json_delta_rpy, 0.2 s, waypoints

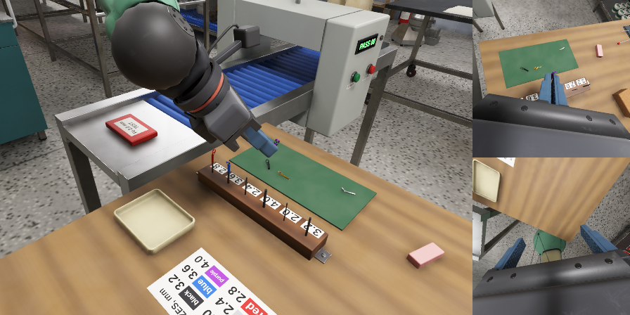R 620 -168 214, 0 0 -100, 0 -100 0, 110. L 923 99 105, 64 27 -72, 38 -93 -1, 4. Camera 899 -298 365, -4 81 -58, 100 8 4

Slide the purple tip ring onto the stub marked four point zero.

{"right": {"position": {"x": 0.2, "y": -0.3, "z": -0.3}, "rotation": {"roll": 0.0, "pitch": -0.1, "yaw": 0.0}}, "left": {"position": {"x": -3.7, "y": -31.5, "z": -11.6}, "rotation": {"roll": 6.0, "pitch": -15.2, "yaw": 9.8}, "grip": 0.00}}
